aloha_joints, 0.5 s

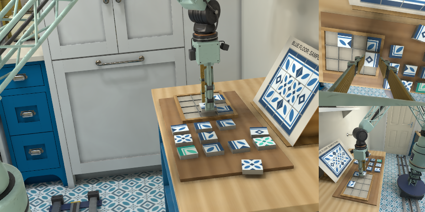R joints -40 50 85 0 45 41, 713 573 77, 0 0 -100, -2 -100 0, 57. Torso joints 153. Camera 420 -867 667, 7 92 -38, 99 -11 -8
[-0.698, 0.872, 1.484, 0.002, 0.783, 0.713, 0.32, 0.153]

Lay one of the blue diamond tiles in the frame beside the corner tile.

[-0.698, 0.895, 1.491, 0.002, 0.753, 0.713, 0.30, 0.153]
